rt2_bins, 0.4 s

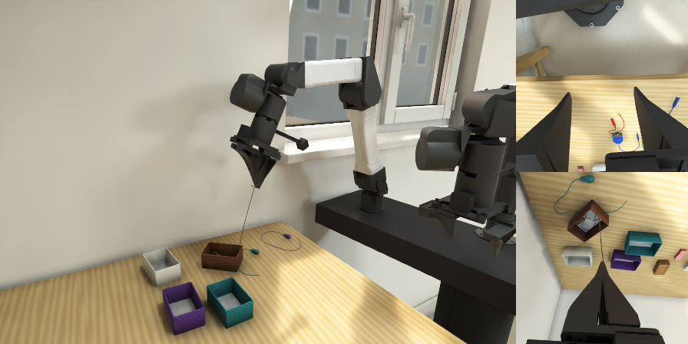R 467 -345 1010, 40 -5 -91, 12 99 0, 0. L 267 41 963, -1 0 -100, 5 100 0, 75. Camera 912 223 1251, -59 -76 -28, -79 61 1

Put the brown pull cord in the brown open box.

0 171 95 163 123 102 120 255 128 128 128 128 128 128 0
